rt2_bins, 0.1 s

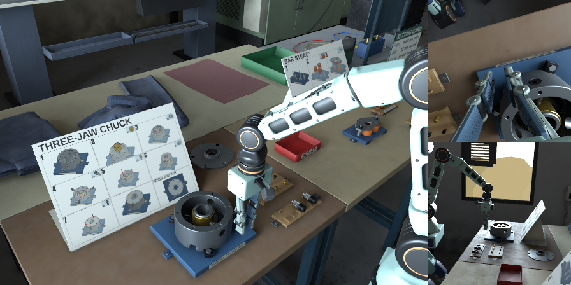R 418 76 92, 0 0 -100, 21 98 0, 20. Camera 68 691 805, 50 -67 -55, -79 -61 3

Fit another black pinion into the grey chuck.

0 120 108 128 128 128 126 212
